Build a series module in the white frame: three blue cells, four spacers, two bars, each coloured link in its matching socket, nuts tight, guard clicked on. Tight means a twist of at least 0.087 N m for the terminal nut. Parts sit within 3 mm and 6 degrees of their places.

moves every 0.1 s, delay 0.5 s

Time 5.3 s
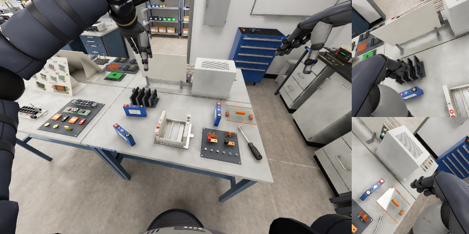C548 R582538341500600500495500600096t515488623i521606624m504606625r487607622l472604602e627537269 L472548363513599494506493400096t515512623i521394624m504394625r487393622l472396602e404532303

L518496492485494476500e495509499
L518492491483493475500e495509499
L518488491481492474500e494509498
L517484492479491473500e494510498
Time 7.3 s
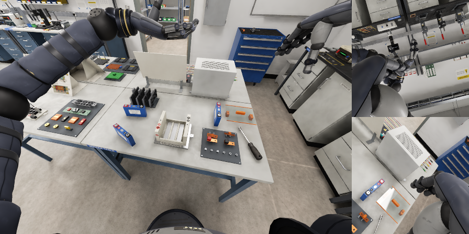C548 R582537341500600500495500600096t515488623i521606624m504606625r487607622l472604602e627536269 L500509365572439532431436534096t515512623i521394624m504394625r487393622l472396602e396546302

L493528531441498475500e504499503
L493535527441497474500e503500502
L493541523441495474500
L493545519440494474500
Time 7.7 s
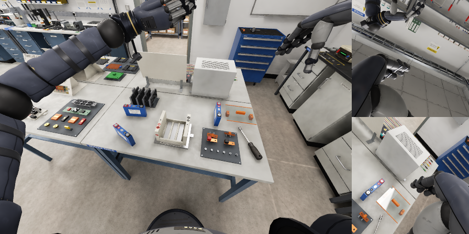C548 R582537341500600500495500600096t515488623i521606624m504606625r487607622l472604602e627537269 L497512381553465578419506558096t515512623i521394624m504394625r487393622l472396602e398546302

L493549515439491473500
L492553509438488474500e504497502
L491556504440485476500e504493501
L487555500443481479500e504492501
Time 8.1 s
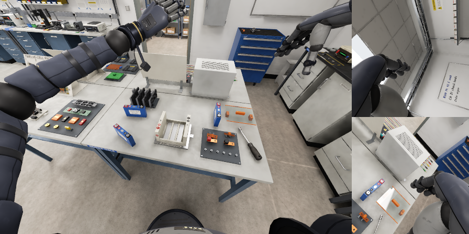C548 R582538341500600500495500600096t515488623i521606624m504606625r487607622l472604602e627537269 L493529395547525585434573515096t515512623i521394624m504394625r487393622l472396602e399546303

L484554496447477483500e504492501
L480550492451474487500e504492501
L476547490455472491500e505491501
L472543488459470495500e506489501
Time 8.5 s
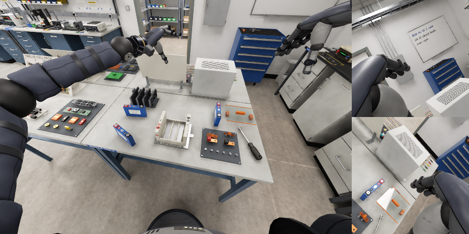C548 R582538341500600500495500600096t515488623i521606624m504606625r487607622l472604602e627537269 L491553399557568546470569434096t515512623i521394624m504394625r487393622l472396602e400544304

L468538486463468498500e505491501
L465534485467466501500e506492502
L464529483471466504500e507491502
L462523482474466506500e506491501
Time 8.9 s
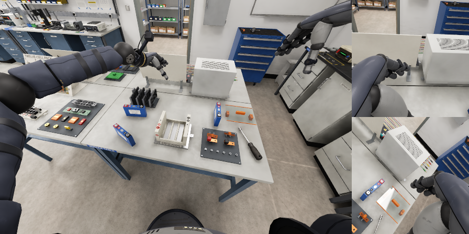C548 R582538341500600500495500600096t515488623i521606624m504606625r487607622l472604602e627537269 L483577395566575510512502401096t515512623i521394624m504394625r487393622l472396602e402541304

L462518481477467507500e505493501
L463514479479467509500e506492501
L464510478482468510500e507491502
L465505479484470511500
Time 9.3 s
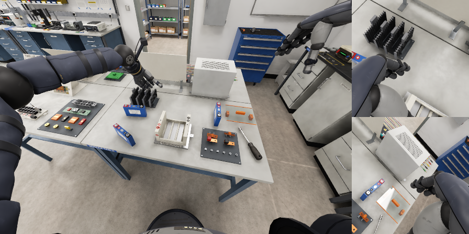C548 R582538341500600500495500600096t515488623i521606624m504606625r487607622l472604602e627537269 L469593389566575502556453432096t515512623i521394624m504394625r487393622l472396602e404537305

L467502479486472512500
L470499479488473512500
L472496480490475513500
L475494481491478513500e506494501
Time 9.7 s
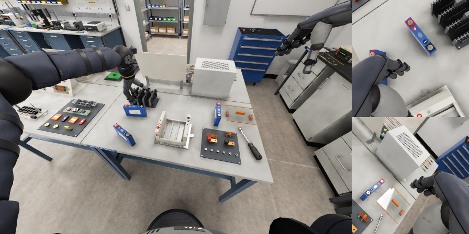C548 R582538341500600500495500600096t515488623i521606624m504606625r487607622l472604602e627537269 L452601380555583506583446487096t515512623i521394624m504394625r487393622l472396602e406534305

L478493482492480512500e506493501
L481492483493482511500e504495500
L483492485494484510500e503497500
L485492487495486510500
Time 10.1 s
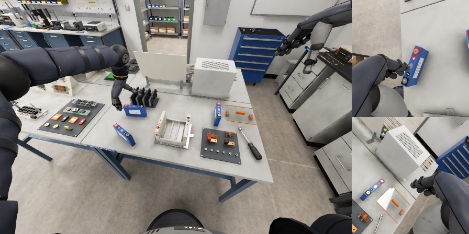C548 R582538341500600500495500600096t515488623i521606624m504606625r487607622l472604602e627537269 L437602371536593509586463534096t515512623i521394624m504394625r487393622l472396602e407531305

L488492489496488509500
L490493490496490507500
L493494492497492505500
L495495494498495504500
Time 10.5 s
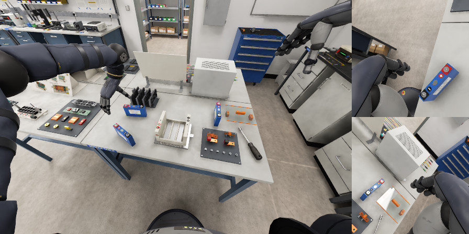C548 R582538341500600500495500600096t515488623i521606624m504606625r487607622l472604602e627537269 L426599363517598506576484562096t515512623i521394624m504394625r487393622l472396602e409529305

L496497496499497503500
L498499498499498502500
hold
L500500500
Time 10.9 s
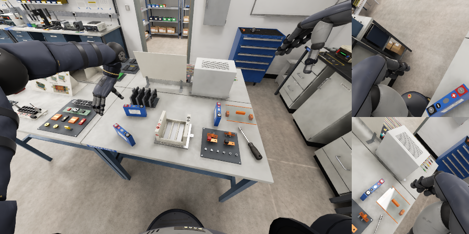C548 R582537341500600500495500600096t515488623i521606624m504606625r487607622l472604602e627537269 L421595358504600501565496576096t515512623i521394624m504394625r487393622l472396602e410528305

hold
hold
hold
Li501500500r500505501
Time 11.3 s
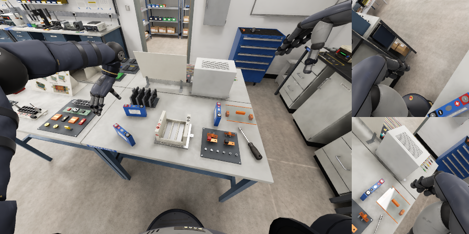C548 R582537341500600500495500600096t515488623i521606624m504606625r487607622l472604602e627537269 L419594356500600500562500579096t515512623i521394624m504394625r487393622l472396602e410527305

Lm501500500r500528499l501515506
Li502500500m502500500r501560477l505546502
Lr502558452l507563477
Lr505532448l506546454
Lr502507469l503516460
Lr500500490l501500482
Lr500500498l500498495
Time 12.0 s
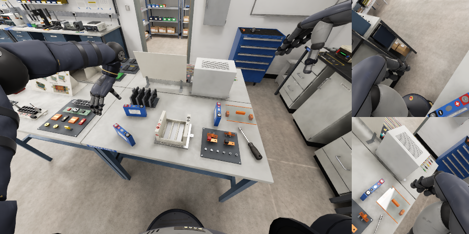C548 R582537341500600500495500600096t515488623i521606624m504606625r487607622l472604602e627537269 L419594356500600500562500578096t515512623i522394624m504394625r487403623l472399604e410527305

L500504500t500494501i500510501m500507500r500500499l501500496
L500513500t500488501i500515501m500512500
L500524500t500487501i501513500m500512500
L500535500t500487500i501511500m500512500
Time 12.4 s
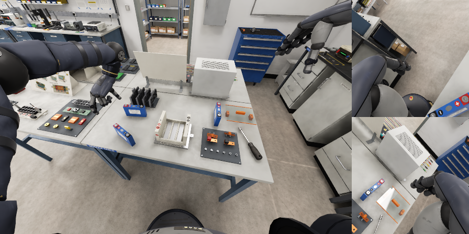C548 R582537341500600500495500600096t515488623i521606624m504606625r487607622l472604602e627537269 L419594356500600500562500578096t515512623i523394624m506394625r490460569l478462567e410527305

L500544501499500501500t500488500i500512500m500512500e506522507
L500549501t500487500i500513500m500512500e510524509
L500549501t500488500i500505500m500512500
L500546500t500496500i500505500m500505500
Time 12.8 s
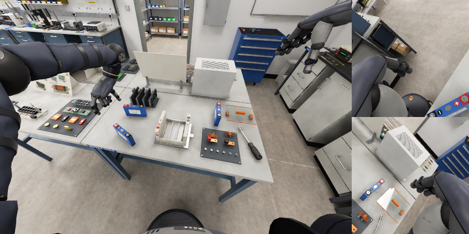C548 R582537341500600500495500600096t515488623i521606624m504606625r487607622l472604602e627537269 L419597356500600500562500578088t515506624i523405626m506401625r490460567l479461560e410529305

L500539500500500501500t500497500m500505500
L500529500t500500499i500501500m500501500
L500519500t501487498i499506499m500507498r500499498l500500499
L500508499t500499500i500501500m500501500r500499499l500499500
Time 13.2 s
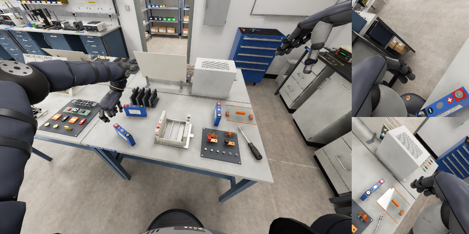C548 R582538341500600500495500600096t515488623i521606624m504606625r487607622l472604602e627537269 L420615357499600499562502579057t515490624i524420625m506416625r490460567l479461560e412538308

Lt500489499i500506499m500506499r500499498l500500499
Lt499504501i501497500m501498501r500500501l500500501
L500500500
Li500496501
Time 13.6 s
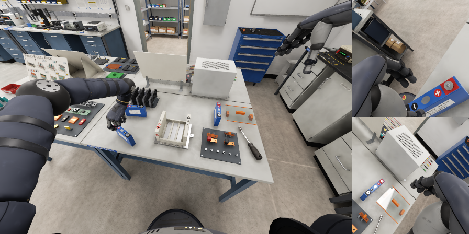C548 R582538341500600500495500600096t515488623i521606624m504606625r487607622l472604602e627537269 L419633357498600498562503579045t515484624i524424625m506424625r490460567l479461560e416550310

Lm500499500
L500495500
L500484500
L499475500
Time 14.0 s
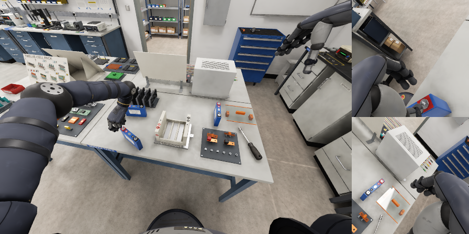C548 R582538341500600500495500600096t515488623i521606624m504606625r487607622l472604602e627537269 L419635357498600499562502578032t515476624i524428625m506428625r490459565l479461559e416551311

L499473499e496482499
L500479499e498484498
L500489500
hold
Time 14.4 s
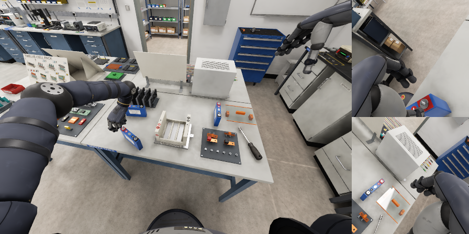C548 R582538341500600500495500600096t515488623i521606624m504606625r487607622l472604602e627537269 L419634357498600498562502578041t515481624i524424626m507425625r490460566l479461560e416551310

hold
hold
B500500502
B500500509
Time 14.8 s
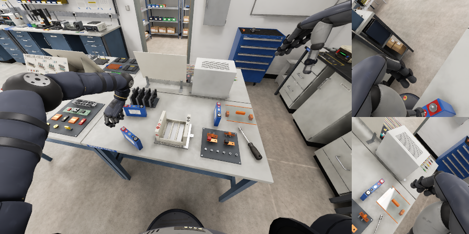C548 R582538341500600500495500600096t515488623i521606624m504606625r487607622l472604602e627537269 L419624357498600499562502579041t515481624i524424626m507425625r490460566l479461560e414544310

B500500522
B500500535
R496499501 L497501500 B500500547
B500500556
